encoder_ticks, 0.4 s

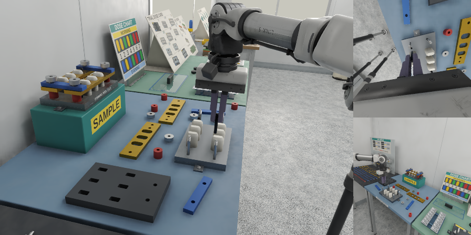R joints -77 109 74 128 66 91 -139, 590 51 135, 0 1 -100, 100 -8 0, 7. Torso joints 596. Base. Camera 596 683 429, 13 -89 -44, -99 -16 4
1176,3287,2894,3502,2801,3080,465,7,596,0,0,2048

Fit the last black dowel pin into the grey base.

1186,3267,2951,3544,2848,3033,433,0,596,0,0,2048
